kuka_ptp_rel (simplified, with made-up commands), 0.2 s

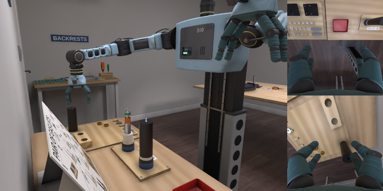R joints 78 50 -87 69 85 -81 39, 558 -350 186, -1 0 -100, 94 -33 -1, 78, tips 19 -47 131, 19 47 131, -19 47 131, -19 -47 131. L joints -37 86 67 126 106 -115 127, 321 371 412, 0 0 -100, 0 -100 0, 112, tips 19 66 131, 19 -66 131, -19 -66 131, -19 66 131. Torso joints 775. Base. Camera 758 632 416, -50 -84 -21, -86 51 0

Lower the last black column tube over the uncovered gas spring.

R: PTP_REL {A1 -0.98, A2 -3.20, A3 1.21, A4 -12.73, A5 0.64, A6 0.75, A7 -9.69}
